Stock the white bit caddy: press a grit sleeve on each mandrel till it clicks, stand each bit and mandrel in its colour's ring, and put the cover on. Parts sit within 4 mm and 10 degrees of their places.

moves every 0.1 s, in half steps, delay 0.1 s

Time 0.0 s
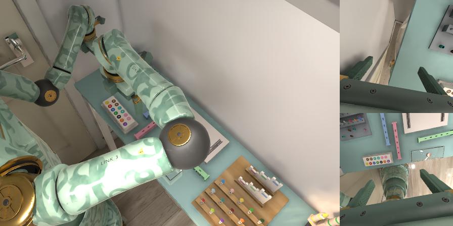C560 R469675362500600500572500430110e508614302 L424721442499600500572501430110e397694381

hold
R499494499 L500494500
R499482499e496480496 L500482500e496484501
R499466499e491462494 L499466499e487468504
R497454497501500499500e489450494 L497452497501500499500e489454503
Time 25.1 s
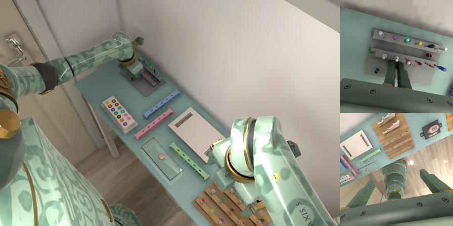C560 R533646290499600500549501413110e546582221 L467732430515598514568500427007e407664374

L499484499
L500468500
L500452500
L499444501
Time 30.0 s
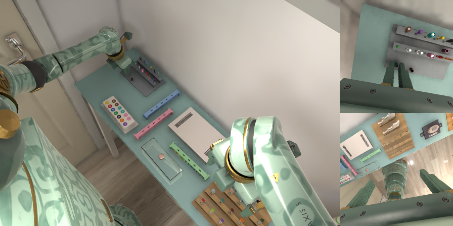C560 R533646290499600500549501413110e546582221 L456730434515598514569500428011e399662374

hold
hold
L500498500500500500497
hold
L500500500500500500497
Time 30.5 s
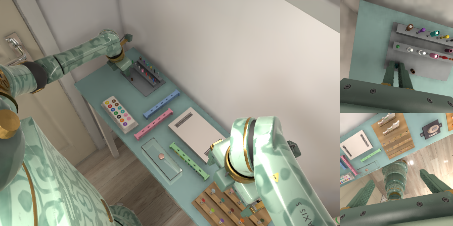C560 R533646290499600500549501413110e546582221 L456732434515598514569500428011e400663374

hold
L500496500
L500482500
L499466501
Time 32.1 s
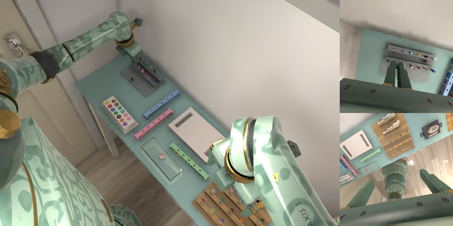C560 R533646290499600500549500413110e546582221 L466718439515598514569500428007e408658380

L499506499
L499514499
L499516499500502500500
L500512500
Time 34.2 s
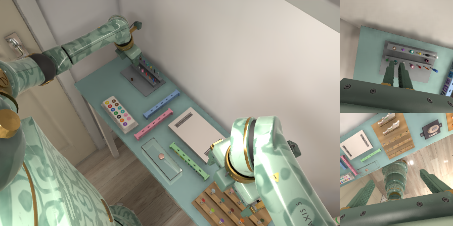C560 R533646290499600500549501413110e546582221 L465720437515598515568500427011e405660378

L486498446
L487500456e472512480
L491500475
hold
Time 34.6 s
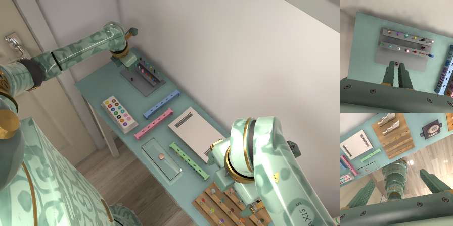C560 R533646290499600500549501413110e546582221 L463719428516598515568500427011e397662374

L500500497
hold
hold
L500514500
L501532499
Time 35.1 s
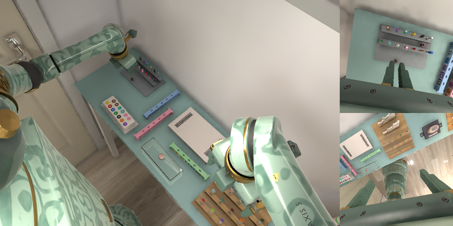C560 R533646290499600500549501413110e546582221 L462719426515598515568500427011e396662374

L500542497499500501500
L499544499
L500542500
L500534500
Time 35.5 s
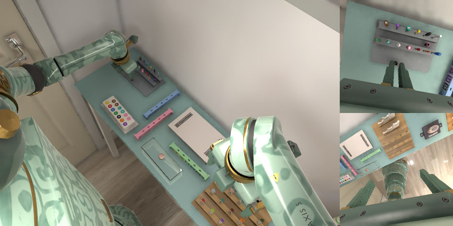C560 R533646290499600500549501413110e546582221 L462726426515598514568500427011e399664372

L500518500
hold
hold
hold
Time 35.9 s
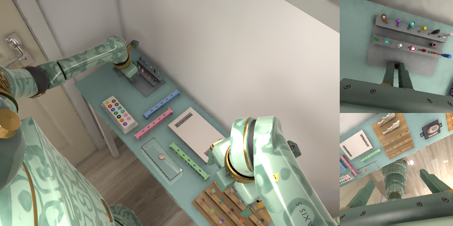C560 R533646290499600500549501413110e546582221 L462732426515598514568500427011e400665371

L499498499500500500497
hold
L500500500500500500497
hold
L500490500
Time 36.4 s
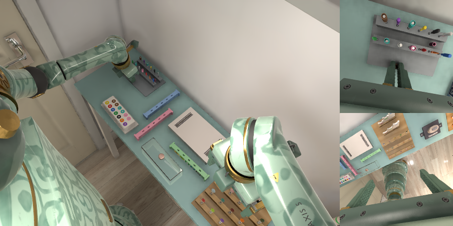C560 R533646290499600500549501413110e546582221 L462732426515598514568500427007e400665371

L499474499
L499458499
L499446501
L503446506
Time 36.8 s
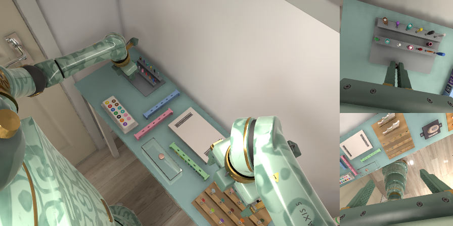C560 R533646290499600500549501413110e546582221 L462727426515598514568500427007e399664372

L510460513
L521476524
L531490537
L533496535
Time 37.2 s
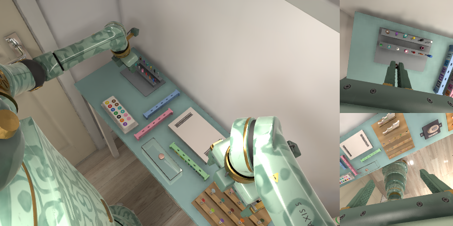C560 R533646290499600500549501413110e546582221 L464719428515598514568500427007e400661375

L526496528
L514496517
hold
L501498501
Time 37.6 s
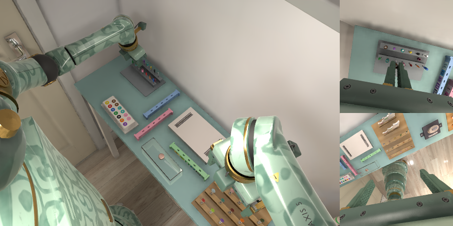C560 R533646290499600500549500413110e546582221 L470718435515598514568500427007e408660378

hold
hold
L499508499
L497514497
L497514497
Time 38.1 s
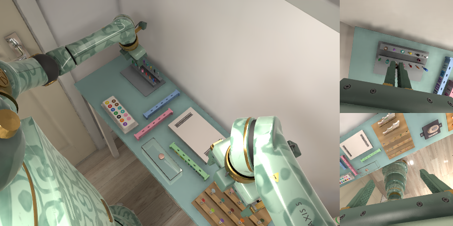C560 R533646290499600500549501413110e546582221 L470718435515598514569500427007e409660378

L499512499
L500512500
L499510501
L499510501
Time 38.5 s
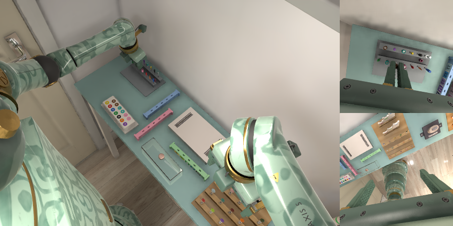C560 R533646290499600500549501413110e546582221 L470722435515598514568500427007e409661378

L500510500
hold
hold
hold
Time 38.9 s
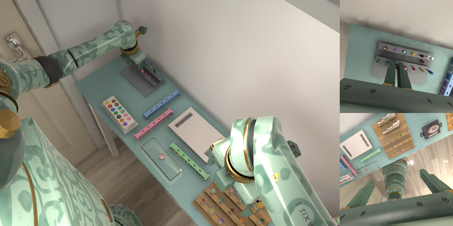C560 R533646290499600500549501413110e546582221 L470724435515598514568500427007e410661377

L499498501501500499504
hold
hold
hold
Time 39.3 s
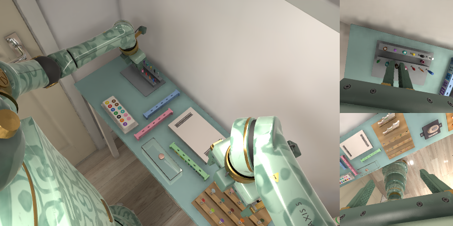C560 R533646290499600500549501413110e546582221 L470723435515598514568500427011e410661377

L499494499
L499484499
L501478499497490500500
L503478497494476500500
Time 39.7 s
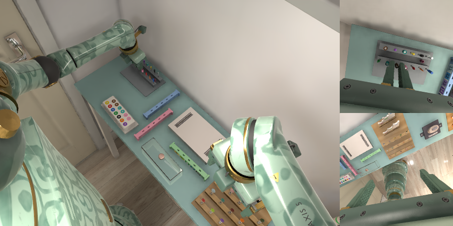C560 R533646290499600500549501413110e546582221 L470722435515598515568500427011e409661378

L503484494494466500500
L504494493493462501500
L507498490493462501500
L508500489492462500500
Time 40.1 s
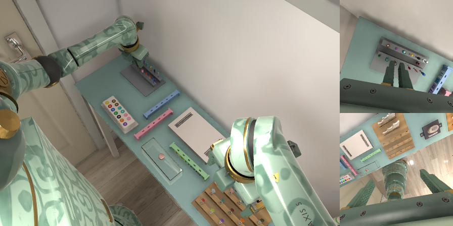C560 R533646290499600500549501413110e546582221 L470719434513598514581498441011e411661377

L508500489492464500500
L507500490493464501500
L508498489494462500500
L508498489494462500500
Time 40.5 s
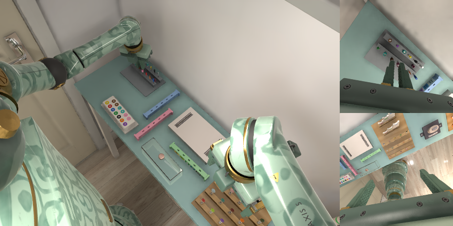C560 R533646290499600500549500413110e546582221 L472719432508599511595495470011e415662376

L508500489493462501500
L508500489492464500500
L510498490493464499500
L508500489493462501500
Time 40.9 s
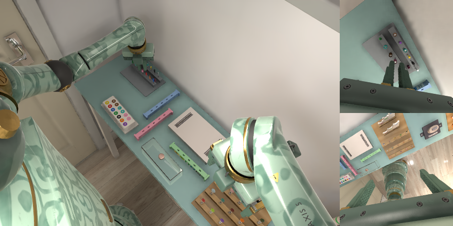C560 R533646290499600500549501413110e546582221 L474719430506600508600494498011e419663375

L507500487493462501500
L507498487493464499500
L507498487493464499500
L507498487493462501500
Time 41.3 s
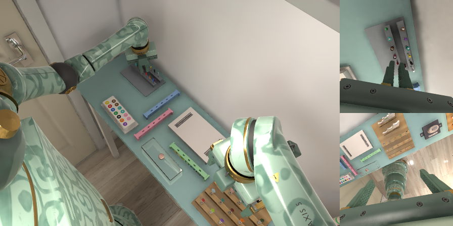C560 R533646290499600500549501413110e546582221 L476719427504600504596495526011e423663374

L508500489493462501500
L510500490493464501500
L508498491493464501500
L506498494493462499500
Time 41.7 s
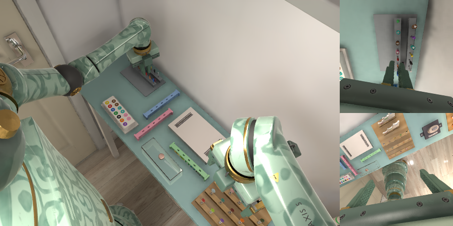C560 R533646290499600500549501413110e546582221 L478719425503600499585498553011e427664372

L503500497494470500500
hold
L501498499500498500500
hold
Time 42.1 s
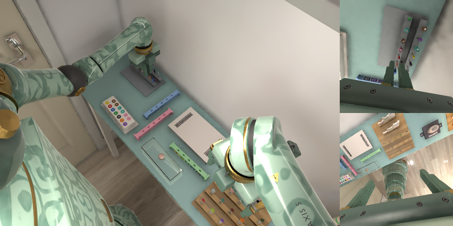C560 R533646290499600500549501413110e546582221 L479719424504600496573500569011e429663372

hold
L500500500500500500523
hold
hold
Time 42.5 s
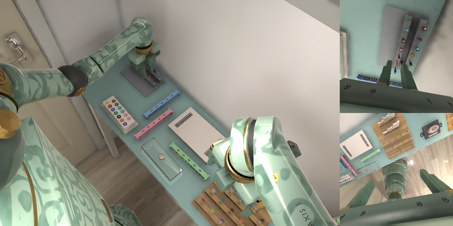C560 R533646290499600500549501413110e546582221 L479719424504600496572500569034e429663372

hold
L499506499
L499520499
L497536500
L499548501
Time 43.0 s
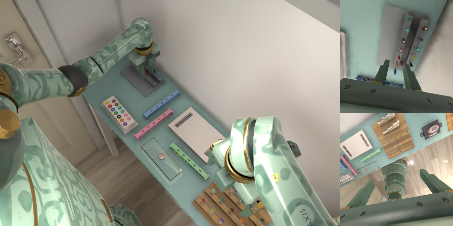C560 R533646290499600500549501413110e546582221 L479721424504600496573500569034e429663372

L500550500
L499542499
L500524500
L500510500
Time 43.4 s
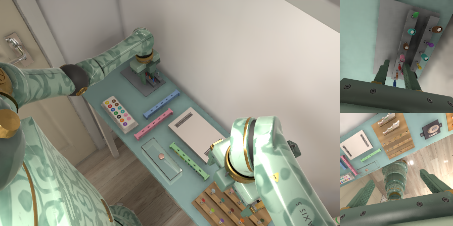C560 R533646290499600500549501413110e546582221 L479730424503600496573500569034e431663372

hold
hold
hold
hold
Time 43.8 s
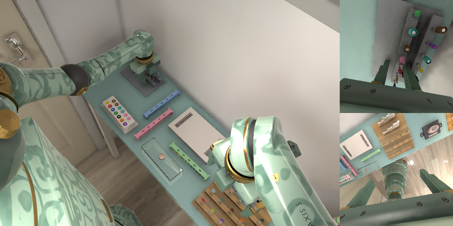C560 R533646290499600500549501413110e546582221 L479733424504600496573500569034e431663372

hold
L503498497
L506498494
L508498491
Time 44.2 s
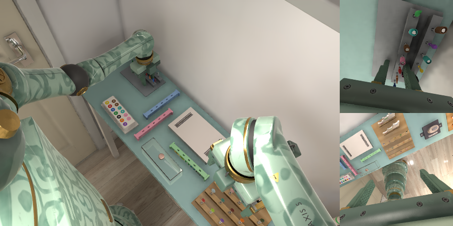C560 R533646290499600500549501413110e546582221 L479733424504600496573500569034e431663372

L508498489
L508498489
L510498487
L510500487
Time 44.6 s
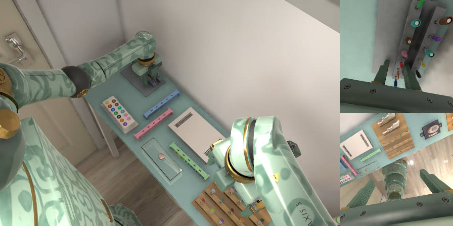C560 R533646290499600500549501413110e546582221 L481732422504600496573500569034e432663371

L511500489
L510498490
L508498491
L504500493
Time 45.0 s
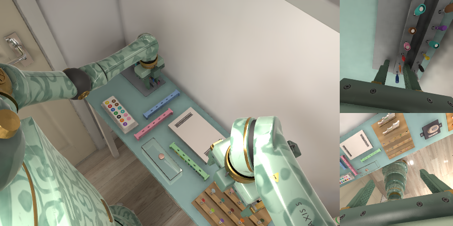C560 R533646290499600500549501413110e546582221 L483733419504600496573500569034e433664369

L504498496
L503498497
hold
hold
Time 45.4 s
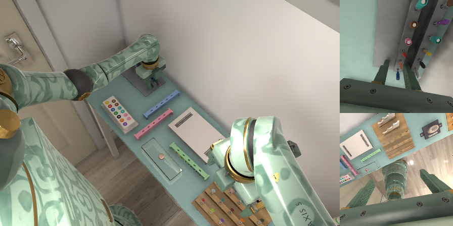C560 R533646290499600500549501413110e546582221 L484732419504600496573500569034e433664369

hold
L500500497
hold
L500500497
hold
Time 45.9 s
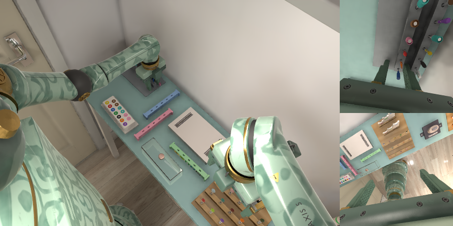C560 R533646290499600500549501413110e546582221 L484733418504600496573500569034e433665369

L499498501
L497494503
L497478503
L497458500
L499438499
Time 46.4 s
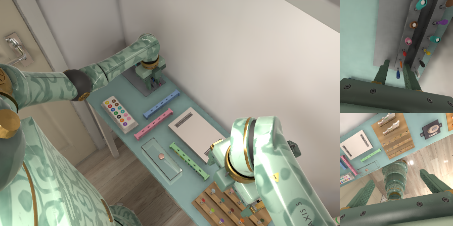C560 R533646290499600500549501413110e546582221 L484732418504600496573500569034e433665369

L501432499503500500500
L511454500511500500500
L521482499521498501500
L525498497525498503500
